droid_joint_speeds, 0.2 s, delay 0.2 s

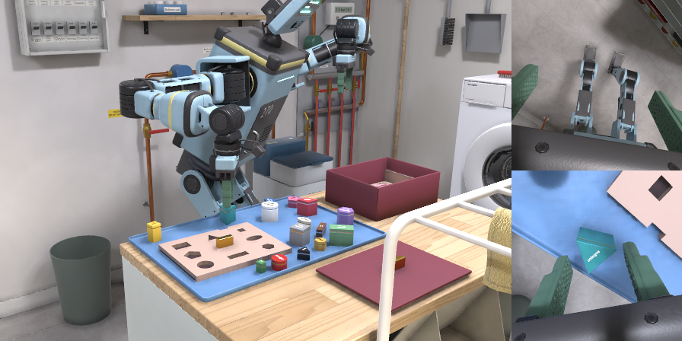R joints 117 119 -96 114 -93 86 -24, 225 -613 72, 0 0 -100, 32 -95 0, 51. L joints 139 38 -82 125 -62 97 -90, 342 129 271, 0 0 -100, 0 -100 0, 110. Torso joints 419. Base. Camera 792 -1782 535, -37 88 -29, 92 39 0

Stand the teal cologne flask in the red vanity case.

[-0.03, 0.01, -0.10, -0.05, -0.03, -0.13, -0.18, 0.53, 0.00, 0.00, 0.00, 0.00, 0.00, 0.00, 0.00, 0.00, 0.000, 0.000, 0.000, 0.00]
